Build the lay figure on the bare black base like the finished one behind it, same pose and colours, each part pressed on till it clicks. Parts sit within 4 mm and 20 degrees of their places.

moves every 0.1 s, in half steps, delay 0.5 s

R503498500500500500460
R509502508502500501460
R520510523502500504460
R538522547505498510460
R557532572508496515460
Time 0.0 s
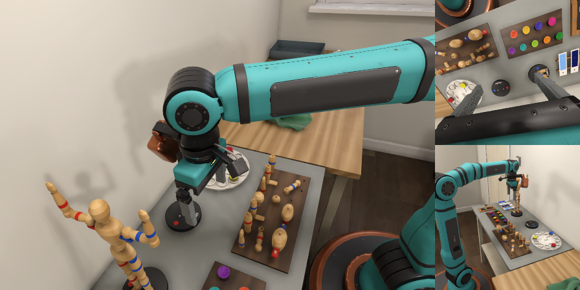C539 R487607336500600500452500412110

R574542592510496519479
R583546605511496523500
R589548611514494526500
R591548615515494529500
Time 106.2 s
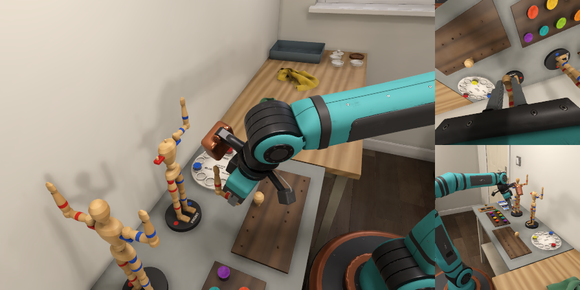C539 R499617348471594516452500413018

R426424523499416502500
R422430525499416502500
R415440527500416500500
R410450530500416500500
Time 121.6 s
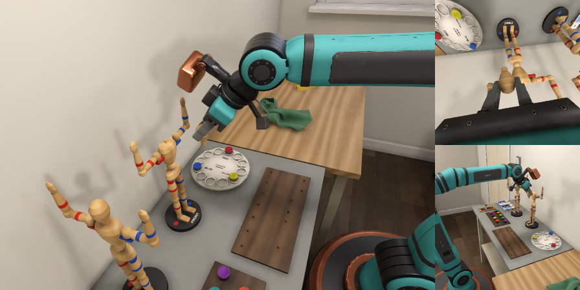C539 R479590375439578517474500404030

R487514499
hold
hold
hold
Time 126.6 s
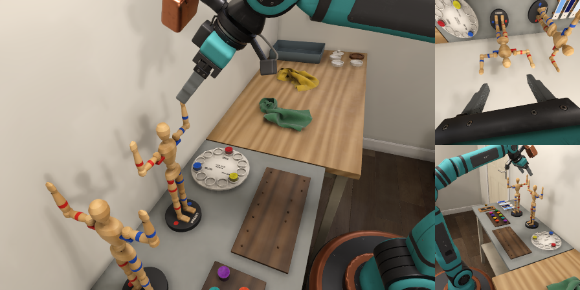C539 R481558366439577517473500404080

hold
hold
hold
hold
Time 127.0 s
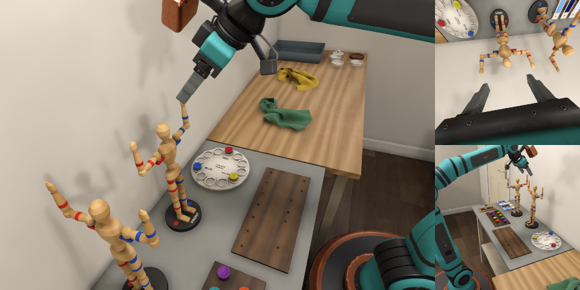C539 R481558367439577517473500404080

done
